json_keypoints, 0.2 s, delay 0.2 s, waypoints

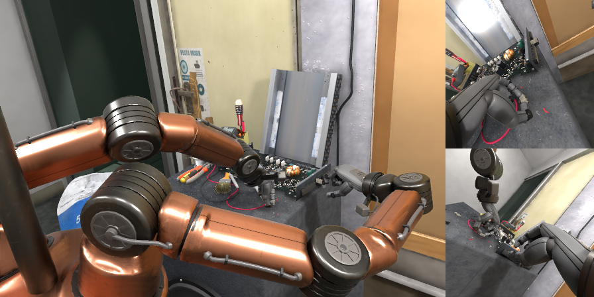R 477 -426 81, 30 62 -73, 54 52 66, 4, tips 12 28 105, 13 51 106, 5 37 62, -8 34 55. L 498 -276 12, -1 -18 -98, -100 -5 2, 8, tips 15 -24 91, 15 -52 91, 6 -37 56, -8 -35 50. Camera -396 -509 579, 85 34 -39, 33 -94 -10
{"right": {"points": [440.8, -500.0, 168.0, 470.8, -432.2, 73.0, 483.4, -419.9, 88.6], "thumb": [12.5, 27.6, 104.6], "index": [13.2, 50.9, 105.7], "middle": [4.9, 36.6, 62.0], "ring": [-8.2, 33.6, 55.1]}, "left": {"points": [499.1, -254.6, 130.4, 484.5, -276.3, 12.5, 512.0, -275.0, 12.0], "thumb": [15.3, -24.2, 90.6], "index": [14.9, -51.7, 91.4], "middle": [5.6, -37.0, 56.1], "ring": [-8.4, -35.1, 49.7]}}

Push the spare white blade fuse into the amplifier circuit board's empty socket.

{"right": {"points": [448.4, -451.8, 160.4, 472.2, -374.5, 71.0, 481.5, -361.0, 88.2], "thumb": [12.6, 27.6, 104.7], "index": [13.2, 50.7, 105.5], "middle": [4.8, 36.5, 62.9], "ring": [-8.2, 33.6, 55.2]}, "left": {"points": [506.3, -223.4, 126.9, 485.7, -268.8, 17.2, 509.4, -271.5, 16.4], "thumb": [15.4, -26.4, 89.5], "index": [15.0, -48.3, 90.3], "middle": [5.6, -37.0, 55.3], "ring": [-8.4, -35.1, 49.8]}}
